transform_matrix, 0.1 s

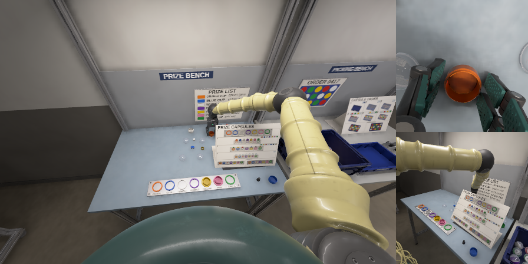R 875 -256 28, 0 -1 -100, 7 100 -1, 57. Base. Camera 130 -14 826, 69 -12 -71, -17 -99 0
matrix: -0.998 0.065 -0.004 0.875 0.066 0.998 -0.007 -0.256 0.004 -0.007 -1.000 0.028; gripper: 0.057
base: 0.000 0.000 0.000

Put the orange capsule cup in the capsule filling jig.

matrix: -0.998 0.066 -0.004 0.875 0.066 0.998 -0.007 -0.256 0.003 -0.007 -1.000 0.029; gripper: 0.043
